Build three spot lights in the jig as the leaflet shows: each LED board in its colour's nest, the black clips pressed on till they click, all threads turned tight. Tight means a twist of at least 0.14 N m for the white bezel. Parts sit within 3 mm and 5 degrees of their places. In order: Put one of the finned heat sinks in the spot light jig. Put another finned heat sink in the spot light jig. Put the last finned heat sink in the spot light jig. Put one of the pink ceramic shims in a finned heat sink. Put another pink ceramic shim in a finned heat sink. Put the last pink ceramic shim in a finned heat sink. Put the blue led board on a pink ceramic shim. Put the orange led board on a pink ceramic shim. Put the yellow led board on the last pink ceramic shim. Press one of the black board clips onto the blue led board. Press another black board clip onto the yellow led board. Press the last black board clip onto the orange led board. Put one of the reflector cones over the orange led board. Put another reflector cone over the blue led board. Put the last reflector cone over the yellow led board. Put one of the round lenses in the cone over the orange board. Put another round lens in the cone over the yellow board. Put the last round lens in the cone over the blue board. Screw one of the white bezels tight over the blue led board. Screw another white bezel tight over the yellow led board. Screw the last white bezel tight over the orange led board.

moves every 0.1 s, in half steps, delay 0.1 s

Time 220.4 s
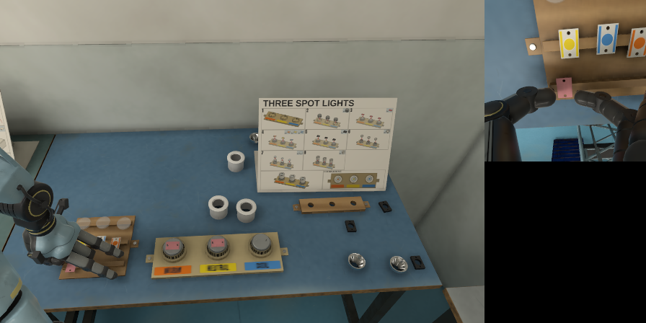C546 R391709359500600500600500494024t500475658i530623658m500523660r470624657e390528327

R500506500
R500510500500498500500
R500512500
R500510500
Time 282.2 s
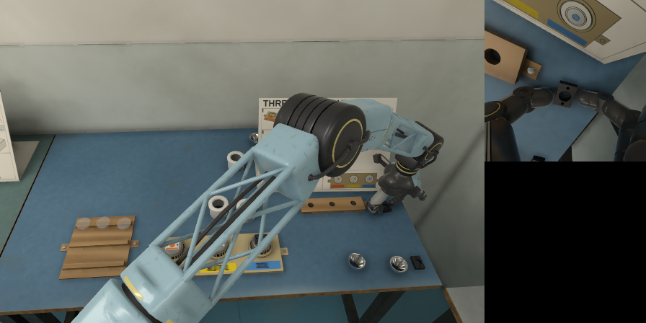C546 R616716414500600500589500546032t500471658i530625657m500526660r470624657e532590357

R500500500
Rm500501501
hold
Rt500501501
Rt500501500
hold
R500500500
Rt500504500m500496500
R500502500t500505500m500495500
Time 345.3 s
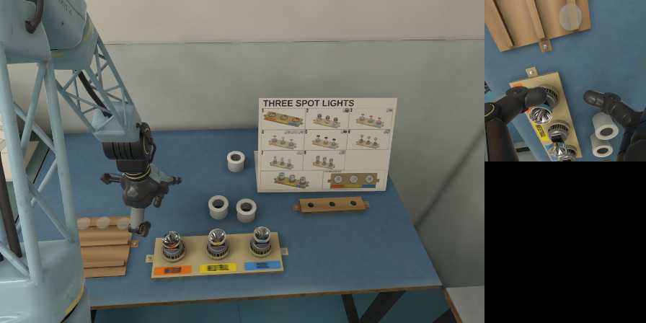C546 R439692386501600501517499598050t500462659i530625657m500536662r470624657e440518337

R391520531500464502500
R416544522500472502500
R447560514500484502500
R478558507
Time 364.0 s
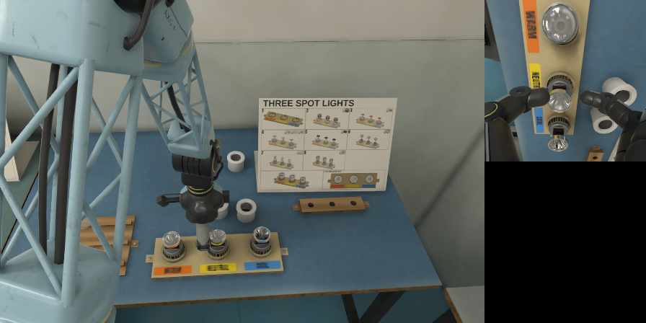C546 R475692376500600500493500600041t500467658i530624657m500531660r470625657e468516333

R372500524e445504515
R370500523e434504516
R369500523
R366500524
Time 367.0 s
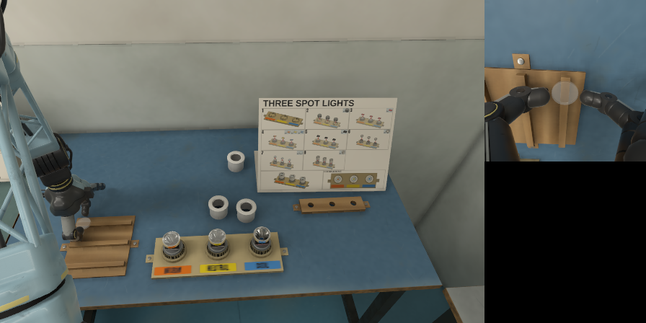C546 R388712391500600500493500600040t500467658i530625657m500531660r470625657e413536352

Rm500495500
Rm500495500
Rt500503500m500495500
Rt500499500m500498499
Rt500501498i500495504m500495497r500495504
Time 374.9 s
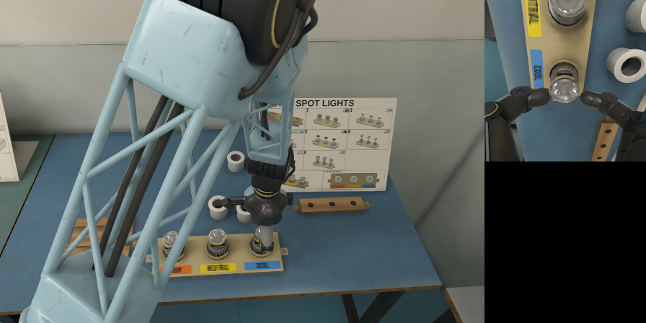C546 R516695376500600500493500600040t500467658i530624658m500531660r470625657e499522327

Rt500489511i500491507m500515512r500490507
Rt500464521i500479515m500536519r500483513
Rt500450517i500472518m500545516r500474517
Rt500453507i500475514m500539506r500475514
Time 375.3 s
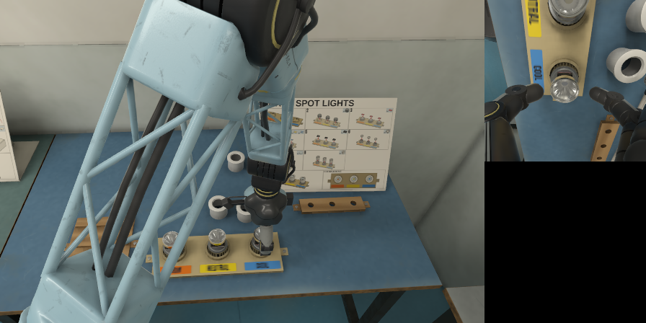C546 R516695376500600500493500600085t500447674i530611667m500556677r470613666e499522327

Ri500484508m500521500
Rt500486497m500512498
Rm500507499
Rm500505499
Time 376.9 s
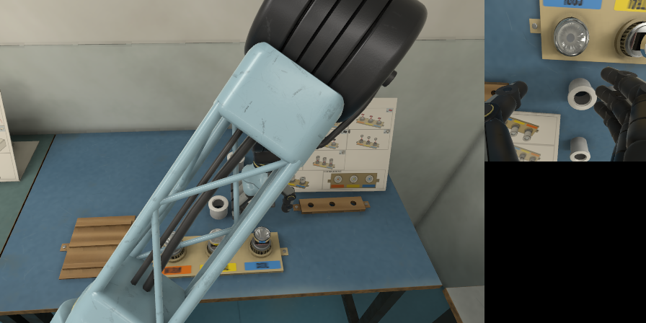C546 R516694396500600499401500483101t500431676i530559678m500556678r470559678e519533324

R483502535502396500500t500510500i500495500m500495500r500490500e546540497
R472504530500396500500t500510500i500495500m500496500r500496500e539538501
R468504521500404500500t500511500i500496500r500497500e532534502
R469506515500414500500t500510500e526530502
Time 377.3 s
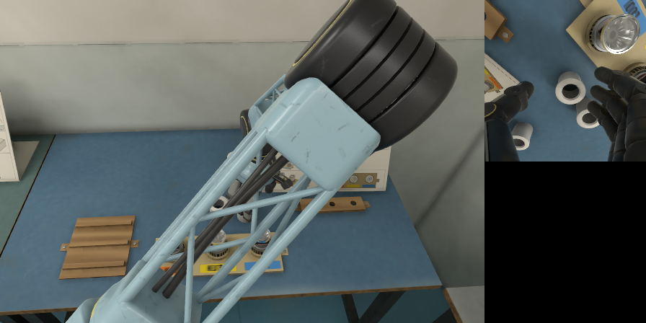C546 R511694403500600499440500420084t500441676i530550678m500549678r470549678e529542323

R473508508502432500500t500500499i500499500m500498500r500497500e520524503
R480512505502454500500t500502500i500496500m500496500r500496500e515520506
R489514501500474500500t500502500i500499500m500499500r500499500e509514506
R496512501t500502500e505510505
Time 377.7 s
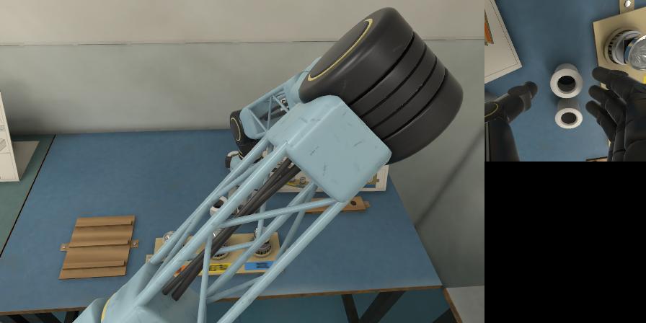C546 R507697404500600500479500402076t500446676i530546678m500546678r470546678e533547324

R498508500t500505500i500499500m500499500r500499500
Rt500502500i500501500m500501500r500501500
Rt500503500
hold
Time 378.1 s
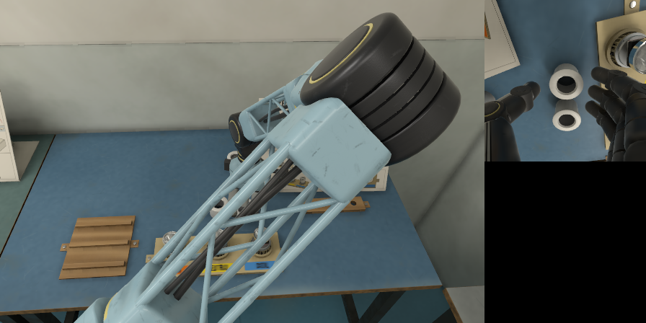C546 R506698404500600500481500402073t500450676i530547678m500546678r470546678e534549325

Rt500501500
R500504502
R498510501
R496518501
R498524500
R500524498
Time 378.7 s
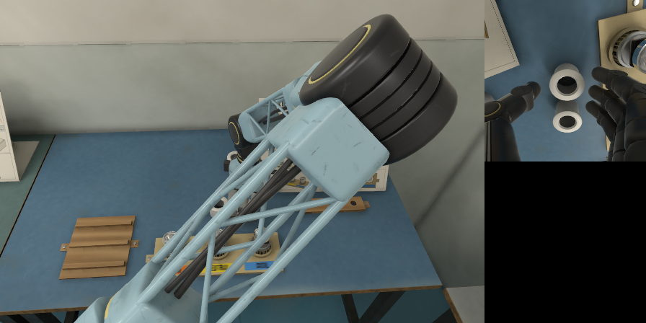C546 R506700405500600500481500402073t500450676i530547678m500547678r470546678e534550326

R500520498
R500512500
hold
hold
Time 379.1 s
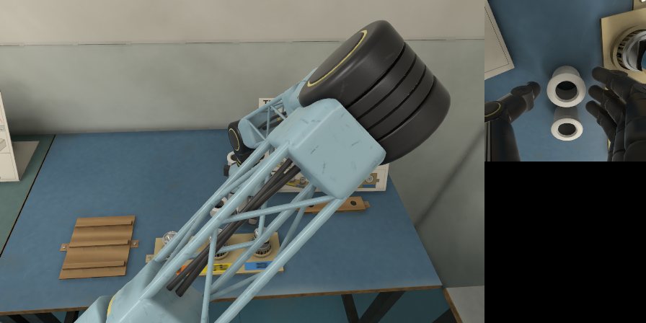C546 R506704404500600500481500402073t500450676i530547678m500547678r470546678e534552328

hold
Rt500504500i500496500m500496500r500496500
Rt500507500i500493500m500493500r500493500
Rt500510500i500490500m500490500r500490500
Rt500512500i500489500m500489500r500489500
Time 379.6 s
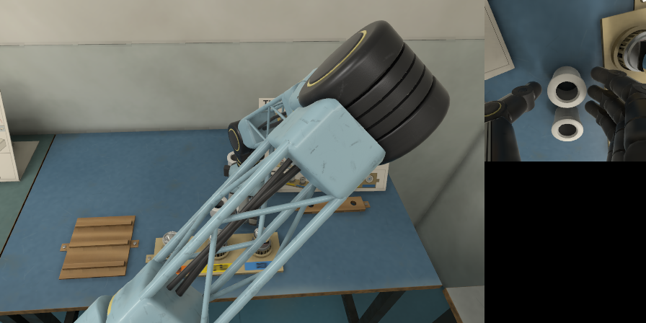C546 R506704404500600500481500402067t500453676i530544678m500544678r470544678e534552328

Rt500503500i500499500m500498500r500499500
Rt500505499i500498499m500497499r500498499
Rt500509498i500498499m500494498r500498499
Rt500511497i500495499m500493498r500495499
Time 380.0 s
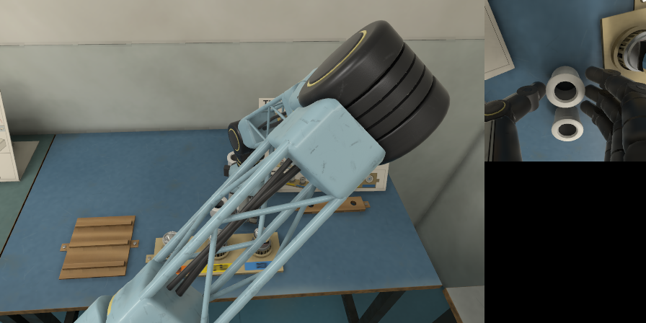C546 R506704404500600500481500402056t500459676i530537678m500539678r470536678e534552328

Rt500512497i500494499m500490498r500494499
Rt500510498m500488498
Rm500487498
Ri500498500m500486498r500498500
Rt500509499
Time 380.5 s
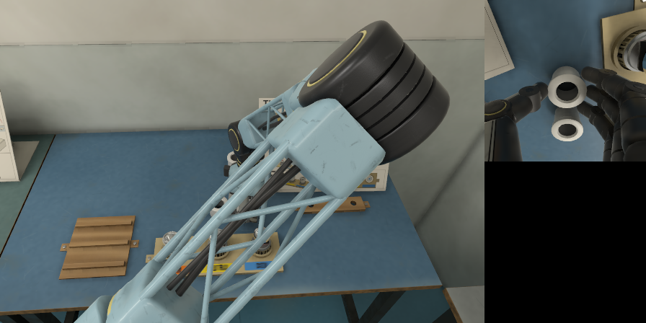C546 R506704404500600500481500402054t500463675i530530677m500541678r470530677e534552329

R500494500
R500482500
R498466500
R500448500t500510498i500499500m500485498r500498500
R505434487500502500500
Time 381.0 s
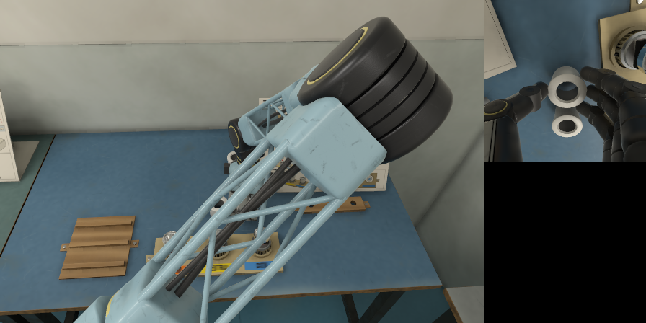C546 R506701404500600500481500402054t500463676i530530677m500541678r470529677e534550327

R513424464500506500500e494446435
R522428437500512500500
R532444415500516500500
R535466408500516502500
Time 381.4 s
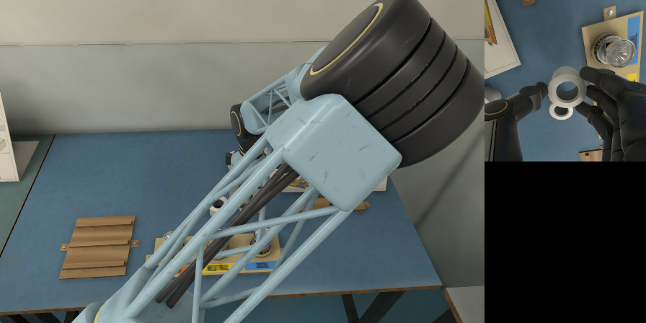C546 R508686398500600500477501403054t500463676i530529677m500540679r470528677e531539315

R532480415498514501500
R528488431498512501500
R518496451498508501500
R512502468498506501500
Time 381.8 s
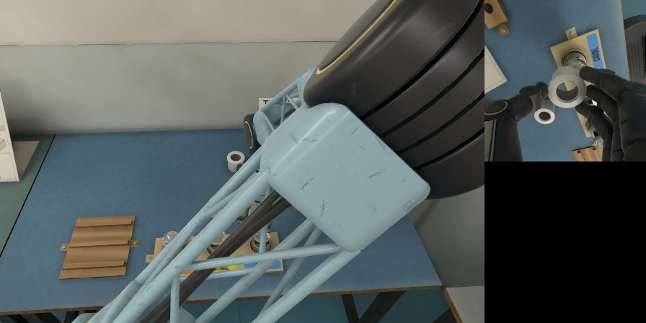C546 R515681381500600500467500406054t500463676i530529677m500540679r470528677e529530300

R506508485
R501510494
hold
R500502500
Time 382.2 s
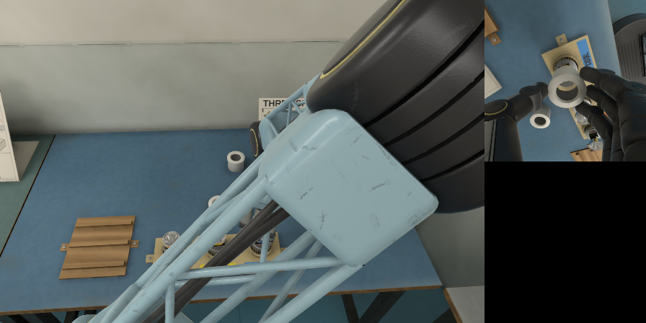C546 R516682376499600500464499407054t500463676i530529677m500540679r470528677e529529297

hold
hold
R500502502t500509498m500484497
R498506501498500500500
R497510503
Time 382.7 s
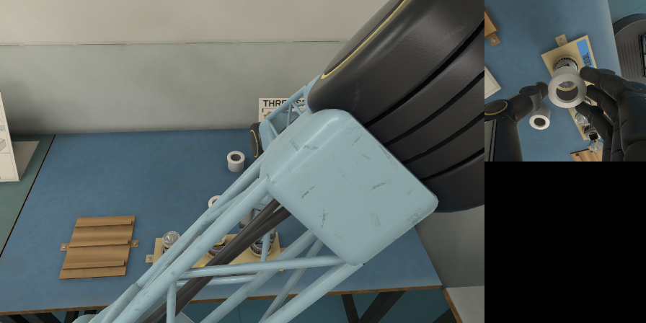C546 R516683377500600499464499407054t500463676i530529677m500540679r470528677e529529298

R498508501
R500506500
R500506498
R500508500
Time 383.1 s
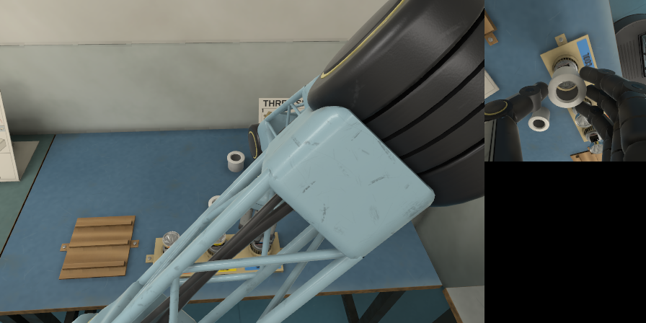C546 R516684377500600498464498407054t500463676i530529677m500540679r470528677e529530300

R500510500e510510502
R500508500
hold
hold
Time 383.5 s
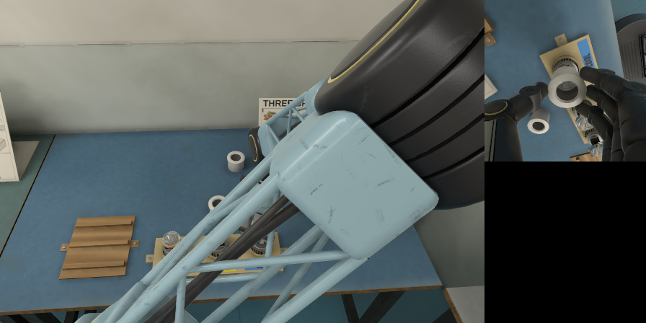C546 R516686377500600498464498407054t500463676i530529677m500540679r470528677e531532300

hold
R500508500
R500520500
R500528500
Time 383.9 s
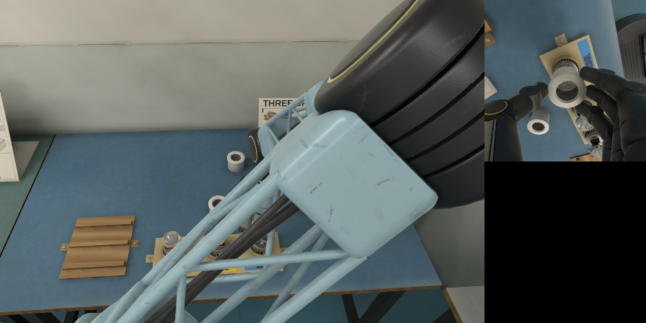C546 R516687377500600498464498407054t500463676i530529677m500540679r470528677e531532301

R500530500
R500526500
R500520500
R500512500
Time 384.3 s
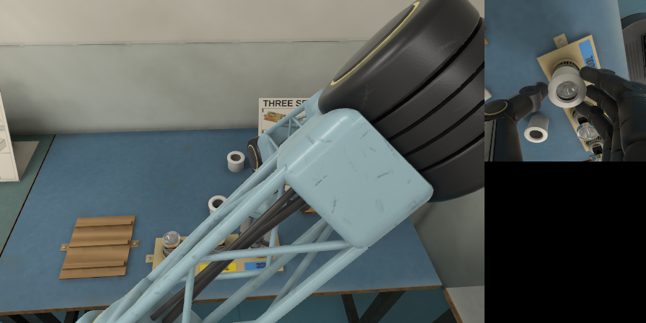C546 R516693377500600498464498407054t500463676i530529677m500540679r470528677e533535304

R498506500500504500500
R500502500500528500500
R500502500500556500500
R502502499500580500500
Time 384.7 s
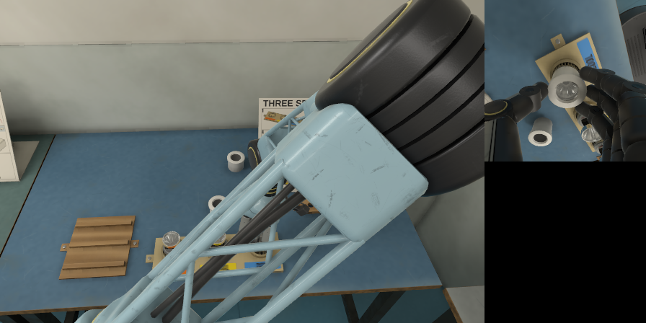C546 R516694377499600498453498412054t500463676i530529677m500540679r470528677e532536306

R502502499500596500500
R502500499500604500500
R502500499500606500500
R503502497500606500500e457478522
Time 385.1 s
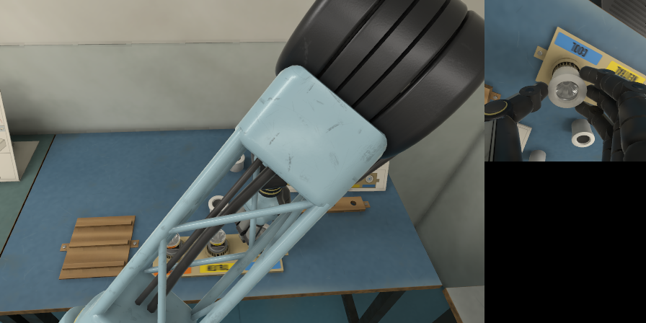C546 R516694376498600499408498462054t500463676i530529677m500540679r470528677e525531310

R501502496500608500500
R501500496500610500500m500486497
R499500496500614500500
R499502496500616500500
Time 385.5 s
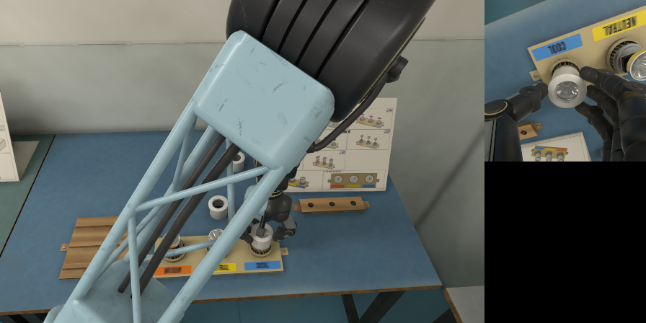C546 R517695376497600501408497538054t500463676i530529677m500541679r470528677e515526315

R499502496500616500500m500484497
R497500497500614500500
R497500497500614500500
R496502499500616500500
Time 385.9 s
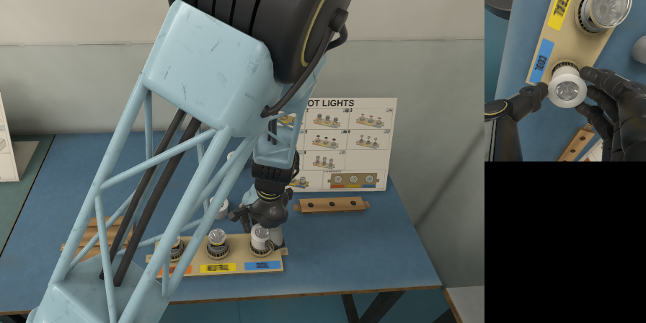C546 R516695375498600502467497594054t500463675i530529677m500541678r470528677e504523322

R496500499498616500500
R496500499498614500500
R496502501500614500500
R496502501500616500500
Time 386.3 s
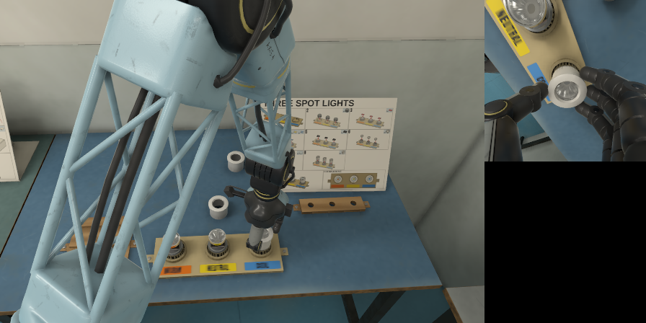C546 R516695375500600502547498588054t500463675i530529677m500541678r470528677e493521329

R496500501500616500500e451502533
R495500503500614500500
R497502503500614500500
R497502503500614500500
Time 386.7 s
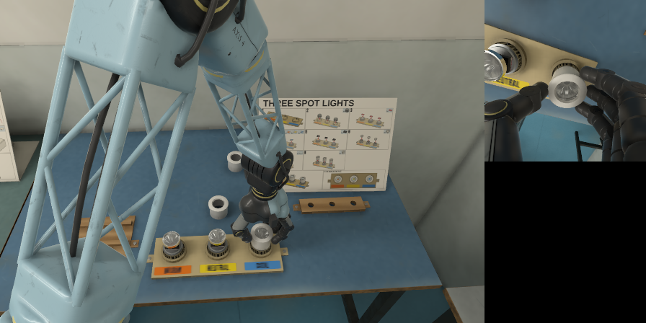C546 R515695375502600501597498524054t500463675i530529677m500541678r470528677e483521335

R497500503498616500500
R499500504500616500500
R499502504500614500500
R501502502500614500500e454518534
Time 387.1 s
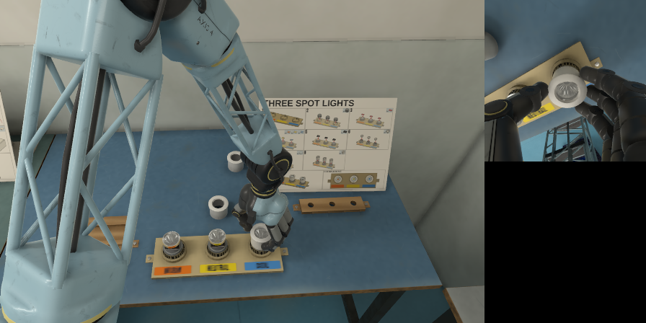C546 R515695376502600500583498444054t500463675i530529677m500541678r470528677e471523342

R501502502500614500500
R501502502500614500500
R501502502500612500500
R502502500500610500500
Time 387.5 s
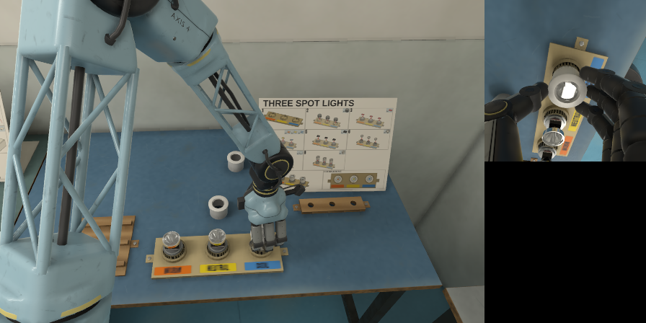C546 R516695377501600499515498401054t500463675i530529677m500541678r470528677e462527349

R502502500500608500500
R502502499500600502500
R502500500500580500500
R502502499500556500500
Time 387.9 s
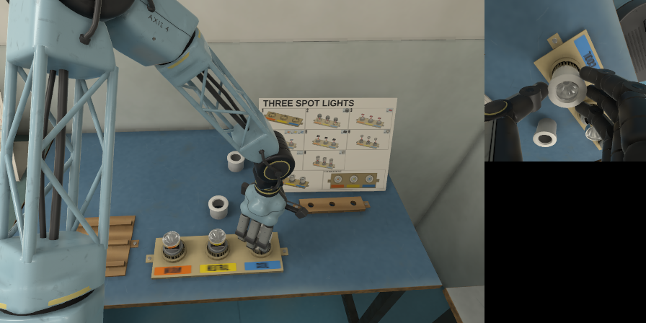C546 R516695377499600499444498417054t500463675i530529677m500540678r470528677e452532356

R500502500500528500500
R500502500500510500500
hold
hold
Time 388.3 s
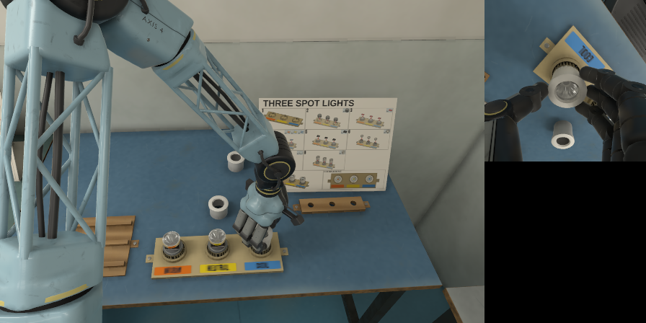C546 R516695377499600499429498429054t500463675i530529677m500541678r470528677e449534358

R500500500500498500500t500506499m500489498
R500500500500496500500t500501500m500497500
R500502500500496500500t500499500m500501500r500501500
R500502500500494500500i500501500
R500500500500490500500t500499500i500502500m500501500r500502500
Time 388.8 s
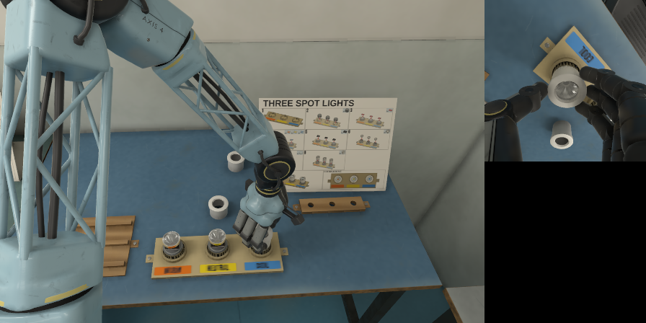C546 R516695377499600499431498428056t500462676i530529677m500541679r470528677e449534358

R498500500500482500500m500501500r500502500
R498500500500456500500t500496500i500504500m500504500r500504500
R498500501500430500500t500492500i500511501m500507500r500511501
R498498501500410500500t500488500i500515501m500509500r500516501
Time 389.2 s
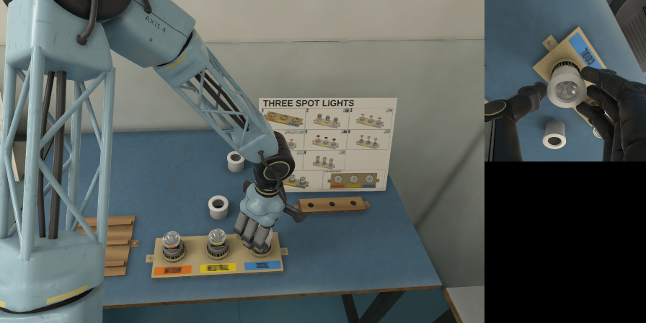C546 R516695377499600498444498417059t500461676i530531677m500543679r470530677e451533357

R496498501500398500500t500492500i500513501
R496500499500390500500m500502499
R497500497500388500500e554474464
R497500497500388500500m500498500r500502500
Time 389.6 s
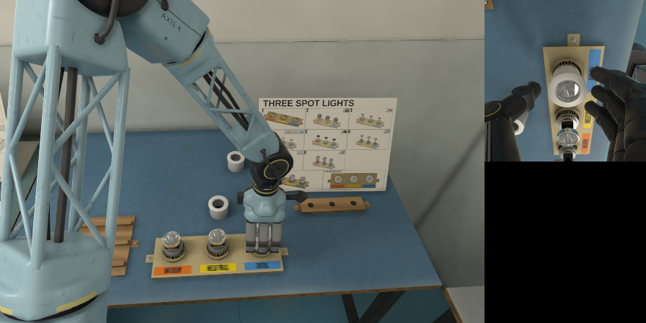C546 R515695377500600498511498401076t500451676i530545678m500551678r470545678e459528351

R497498497500388500500i500501500m500498500
R497498497500386502500m500497500
R499498496500384502500
R501500494501382502500
